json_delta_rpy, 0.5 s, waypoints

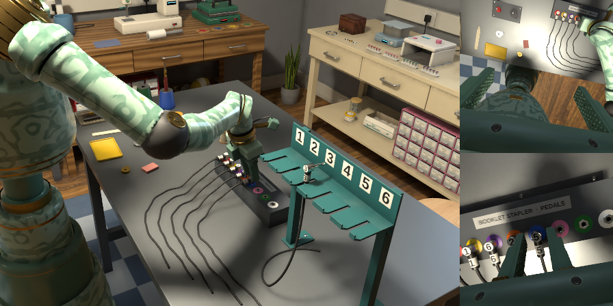R 546 -274 85, 25 0 -97, 0 -100 -1, 28. L 409 -57 574, 1 0 -100, 0 -100 0, 110. Camera -13 -1125 760, 43 74 -52, 87 -49 2

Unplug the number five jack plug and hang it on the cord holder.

{"right": {"position": {"x": -0.4, "y": -0.4, "z": -17.3}, "rotation": {"roll": -0.5, "pitch": -0.3, "yaw": 0.0}}, "left": {"position": {"x": -0.2, "y": -0.1, "z": 0.0}}}
